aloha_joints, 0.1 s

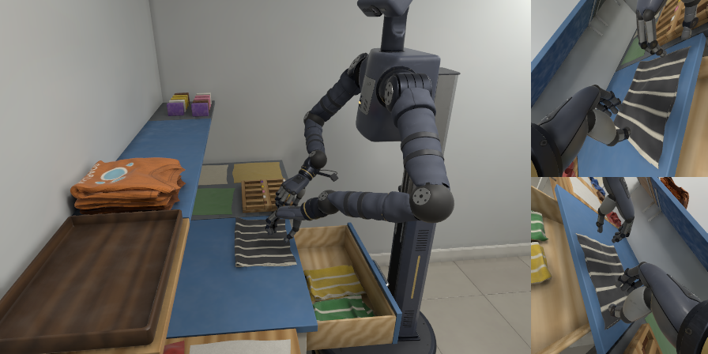R joints 36 32 -94 112 -17 -51 59, 380 15 877, 32 7 -94, 63 73 26, 36, tips 15 21 124, 21 73 126, 4 73 125, -12 73 122, -27 75 109. L joints 1 56 -49 116 -14 -29 45, 422 201 888, 38 2 -92, -75 60 -30, 36, tips 15 -22 124, 21 -72 125, 4 -72 125, -13 -73 121, -28 -75 109. Torso joints 845. Base. Camera 468 1232 1556, 0 -91 -41, -100 1 -2
[0.025, 0.986, -0.858, 2.031, -0.246, -0.505, 0.794, 0.37, 0.015, -0.022, 0.124, 0.021, -0.072, 0.125, 0.004, -0.072, 0.125, -0.013, -0.073, 0.121, -0.028, -0.075, 0.109, 0.623, 0.567, -1.645, 1.960, -0.300, -0.899, 1.022, 0.38, 0.015, 0.021, 0.124, 0.021, 0.073, 0.126, 0.004, 0.073, 0.125, -0.012, 0.073, 0.122, -0.027, 0.075, 0.109, 0.845, 0.000, 0.000, 0.000]

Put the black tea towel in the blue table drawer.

[0.325, 1.018, -1.087, 1.975, 0.075, -0.484, 0.582, 0.37, 0.015, -0.021, 0.124, 0.021, -0.072, 0.125, 0.004, -0.073, 0.125, -0.013, -0.073, 0.121, -0.028, -0.075, 0.109, 0.757, 0.539, -1.701, 1.933, -0.056, -0.823, 0.885, 0.38, 0.015, 0.021, 0.124, 0.021, 0.073, 0.126, 0.004, 0.073, 0.125, -0.012, 0.073, 0.122, -0.027, 0.075, 0.109, 0.845, 0.000, 0.000, 0.000]
